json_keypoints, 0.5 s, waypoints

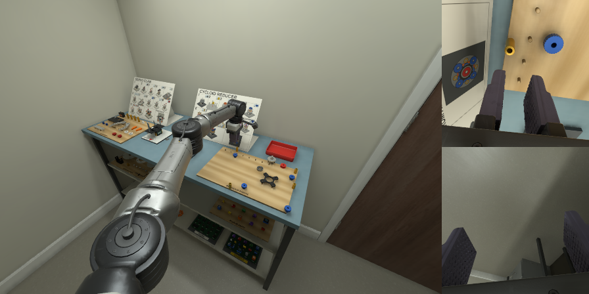R 378 -427 292, 0 0 -100, 0 -100 0, 94. L 323 850 96, 0 0 -100, -58 -82 0, 24. Base. Head 84 35. Camera 169 88 580, 9 82 -57, 99 -10 0
{"right": {"points": [377.7, -426.5, 411.9, 377.7, -369.6, 291.9, 377.7, -483.6, 292.0]}, "left": {"points": [323.6, 850.0, 215.6, 310.9, 832.0, 95.7, 336.0, 867.6, 95.6]}, "base": [0.0, 0.0, 0.000], "head": [1.466, 0.610]}

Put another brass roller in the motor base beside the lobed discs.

{"right": {"points": [377.3, -426.8, 411.9, 377.3, -369.8, 291.9, 377.3, -483.8, 291.9]}, "left": {"points": [347.7, 844.5, 186.1, 335.2, 826.8, 66.1, 360.3, 862.3, 66.2]}, "base": [-0.1, 0.0, 0.000]}
